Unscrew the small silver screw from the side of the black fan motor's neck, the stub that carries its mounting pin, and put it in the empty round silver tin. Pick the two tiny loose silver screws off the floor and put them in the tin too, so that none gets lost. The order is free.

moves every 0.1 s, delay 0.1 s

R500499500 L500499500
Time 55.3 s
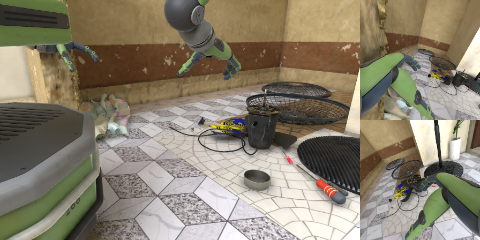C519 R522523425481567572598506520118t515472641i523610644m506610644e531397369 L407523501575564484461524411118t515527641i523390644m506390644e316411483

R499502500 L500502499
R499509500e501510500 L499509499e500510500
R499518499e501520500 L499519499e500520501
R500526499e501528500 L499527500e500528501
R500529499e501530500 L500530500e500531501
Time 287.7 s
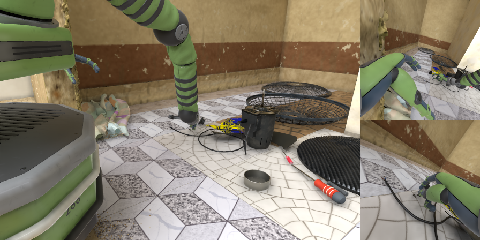C519 R520611530506590542526458587000t523581634i523608644m505524583e498492435 L407535501575564484461524411118t515527641i523390644m506390644e315423483

Rt500501500
hold
Rt500499501
hold
hold
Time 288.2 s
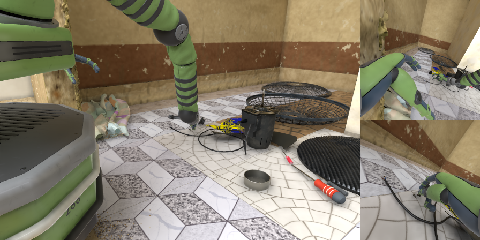C519 R520611530506590542526458587000t523582634i523608644m505524583e498492435 L407535501575564484461524411118t515527641i523390644m506390644e315423483

R502499499499498500500
R504499499498495499500
R509499498497492499500
R512500497496490499500
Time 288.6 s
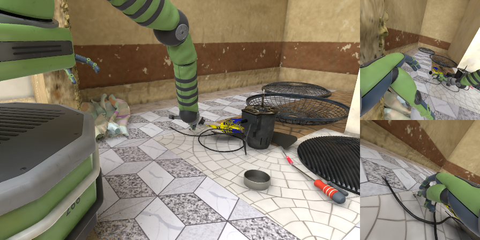C519 R521611529506591542524458588000t523580635i523608644m505524583e498492434 L407535501575564484461524411118t515527641i523390644m506390644e315423483

R512501496496490499500
R510503497496491499500
R506503498
R503503499
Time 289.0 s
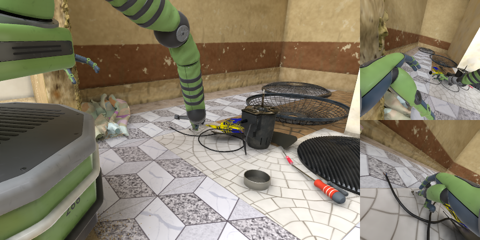C519 R523612528503592539516461591000t523580635i523608644m505524583e499493433 L408535501575564484461524411118t515527641i523390644m506390644e315423483

R500503500
R500503500
R500504501
R500503501
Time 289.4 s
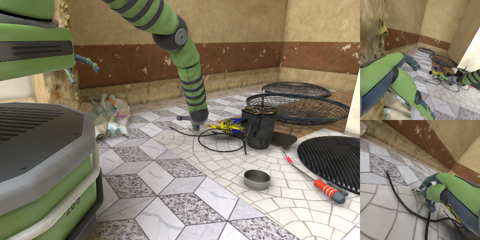C519 R525613528502593537512463592000t523580635i523608644m505524583e497496433 L407535501575564484461524411118t515527641i523390644m506390644e315423483

Rt500501499
Rt500503498
Rt500504498
Rt500502499
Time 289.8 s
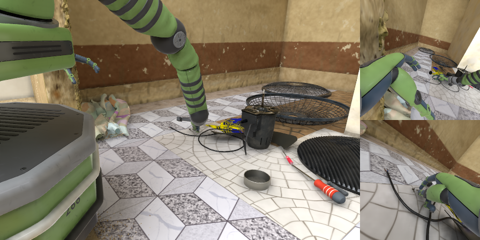C519 R525614528502593537512463592000t523582634i523608644m505524583e496497432 L408535501575564484461524411118t515527641i523390644m506390644e315423483

Rt500502499
Rt500497502
hold
Rt500496502
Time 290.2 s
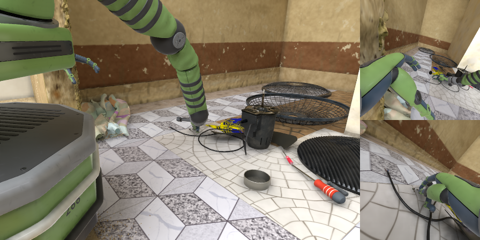C519 R524614528502593537512463592000t523584633i523608644m505524583e496498432 L408535501575564484461524411118t515527641i523390644m506390644e315423483

Rt499495503
hold
Ri501494500
Ri501494501
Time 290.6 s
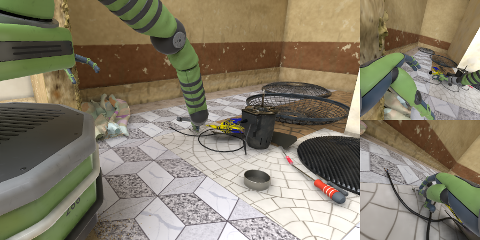C519 R525614529502593537512463592000t523582634i523608644m505524583e496497432 L407535501575564484461524411118t515527641i523390644m506390644e315423483

Ri500494501
Rt500497502i500495500
Ri500497500
Rt500498501i500497499
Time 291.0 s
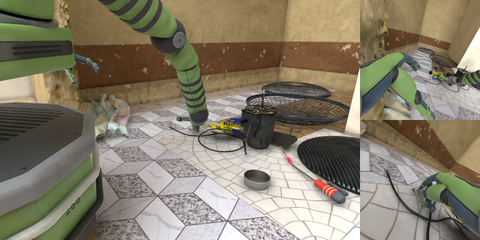C519 R525614529502593537512463592000t523582634i523601644m505524583e496497432 L407535501575564484461524411118t515527641i523390644m506390644e315423483

Rt500499501i500497500
Rt499500500i499496500
Rt500501500i499495500
Rt499500500i499494500
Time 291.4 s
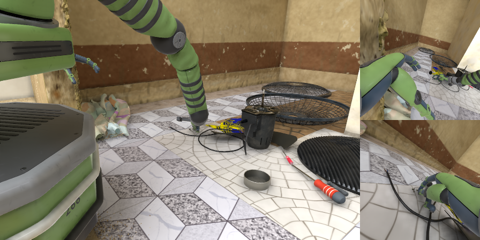C519 R525614529502593537512463592000t524582634i523600644m505524583e496498432 L408535501575564484461524411118t515527641i523390644m506390644e315423483

Ri499493500
Rt499497501i500492500
hold
Rt500498501i501492501
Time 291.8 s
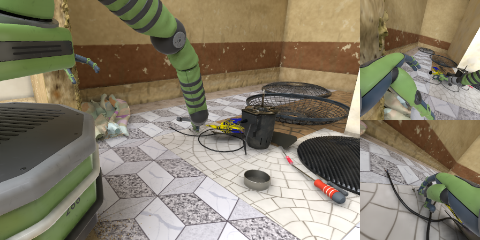C519 R525614529502593538512463592000t523582634i522598643m505524583e496497432 L407535501575564484461524411118t515527641i523390644m506390644e315423483

Rt502503499i501494501
Rt502502500i501492501
Ri500490500
Rt500502499
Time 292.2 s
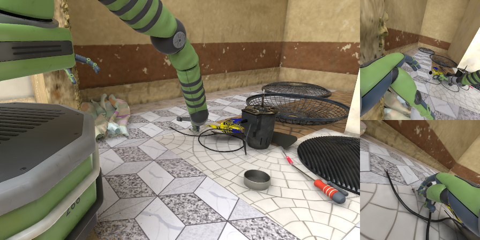C519 R525614529502593538512462592000t524582634i524597644m505524583e496497432 L408535501575564484461524411118t515527641i523390644m506390644e315423483

Rt499502499i498490500
Rt498502499
Rt498503498i497490500
hold
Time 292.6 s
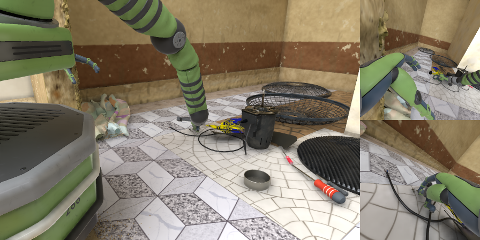C519 R525614529502593538512462592000t523581635i523597644m505524583e496497432 L407535501575564484461524411118t515527641i523390644m506390644e315423483

hold
hold
hold
hold
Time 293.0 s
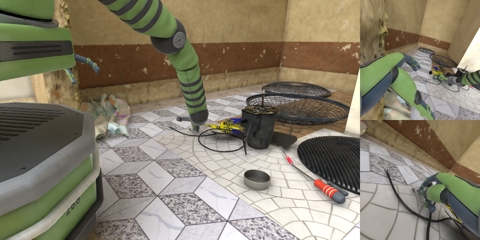C519 R524614529502593538512462592000t522582634i522597644m505524583e496497432 L407535501575564484461524411118t515527641i523390644m506390644e315423483

R500499499
R500498499
hold
R500497499
R499497499500500500500
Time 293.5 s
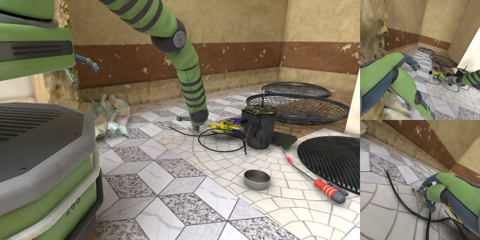C519 R525614529502593538512462592000t522582634i522596644m505524583e497497433 L407535501575564484461524411118t515527641i523390644m506390644e315423483

R499496499
R500496499
R500494500
R500493500
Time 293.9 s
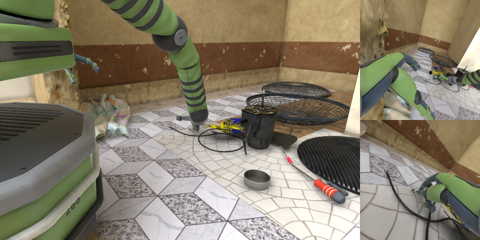C519 R524613528502593538512462592000t521582634i521595644m505524583e497496433 L408535501575564484461524411118t515527641i523390644m506390644e315423483

R500491500
R500489499t503501500i503502500
R500486500t502500500i502503500
R500485500t501499501
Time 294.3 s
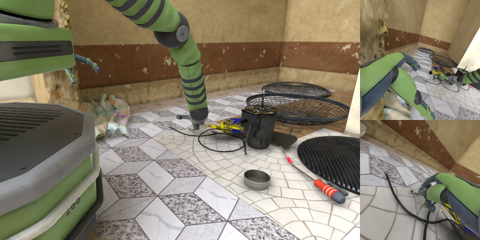C519 R524611528502593538512463592000t521582634i521590644m505524583e499493433 L407535501575564484461524411118t515527641i523390644m506390644e315423483

R499488500
hold
Rt500499501
hold
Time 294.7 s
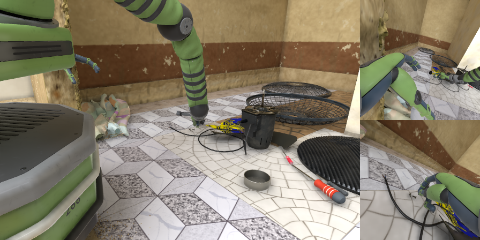C519 R525608528502593538512463592000t523581635i523593644m505524583e501488434 L407535501575564484461524411118t515527641i523390644m506390644e315423483

hold
Ri500508499
Rt500501500
Rt500502499i500507500
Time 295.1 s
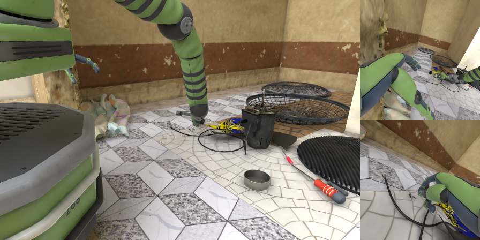C519 R524607528502593537512463592000t523580635i523594644m505524583e501488434 L407535501575564484461524411118t515527641i523390644m506390644e315423483

Rt500501499i500504500
Rt500499501
Rt500499501i500503500
hold
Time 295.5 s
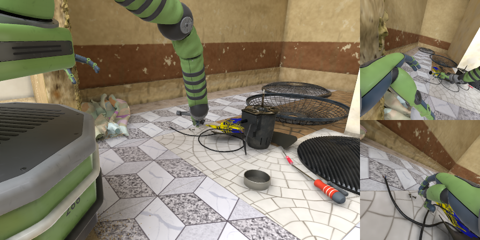C519 R524607528502593537512463592000t523582634i523602643m505524583e501488434 L407535501575564484461524411118t515527641i523390644m506390644e315423483

Rt499500500i500502501
Rt500499501
Rt500499500i500501500
Rt500501500
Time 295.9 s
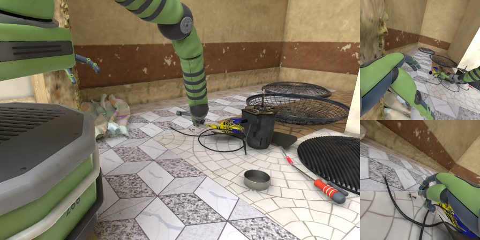C519 R524607528502593537512463592000t523580635i523605644m505524583e501488434 L407535501575564484461524411118t515527641i523390644m506390644e315423483

hold
Rt500502499
Rt500501500
hold
R499501498499501500500
R499503497
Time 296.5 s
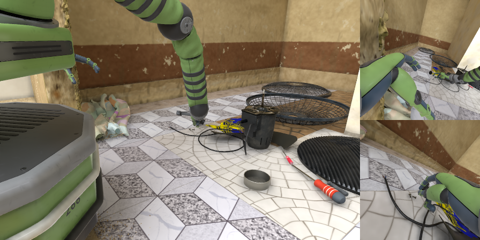C519 R524607528502593537512463592000t523581635i523606644m505524583e501488434 L407535501575564484461524411118t515527641i523390644m506390644e315423483

R498506495498502501500
R498508494497502501500
R498509495497502501500
R498509496497502501500
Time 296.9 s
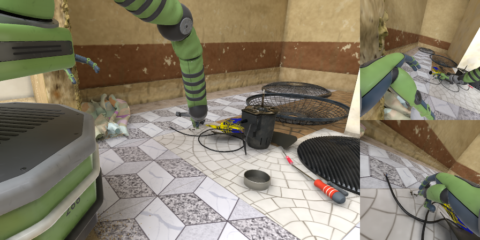C519 R524609527502594535514465593000t523581635i523606644m505524583e501488434 L408535501575564484461524411118t515527641i523390644m506390644e315423483

R498507498
R499504499
R500503500
R500502500
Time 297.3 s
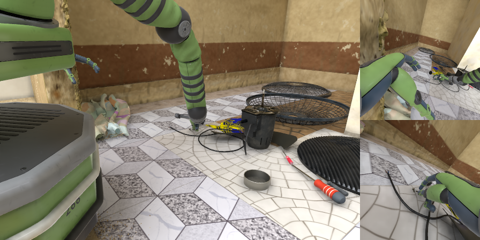C519 R523612526502594533516467593000t523581635i523606644m505524583e500490434 L408535501575564484461524411118t515527641i523390644m506390644e315423483

R500503500
R500502500
R500502500
R500500500
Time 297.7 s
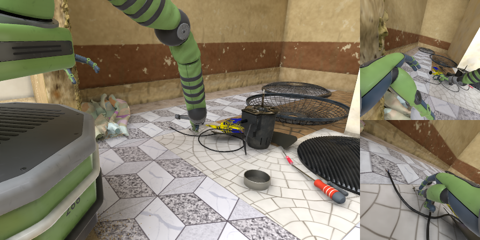C519 R523613526502594533516467593000t523581635i523606644m505524583e499492434 L407535501575564484461524411118t515527641i523390644m506390644e315423483

hold
Rt501501500
Rt501502499
hold
Rt500499500
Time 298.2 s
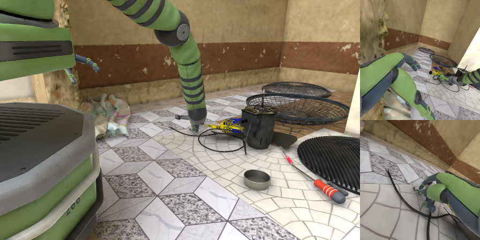C519 R524613526502594533516467593000t524582634i523606644m505524583e499492434 L408535501575564484461524411118t515527641i523390644m506390644e315423483

Rt499497502
hold
Rt500499500
hold
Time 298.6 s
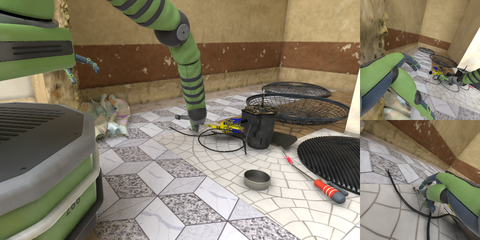C519 R524613526502594533516467593000t523581635i523606644m505524583e499492434 L407535501575564484461524411118t515527641i523390644m506390644e315423483

Rt500501499
R501499499
hold
hold
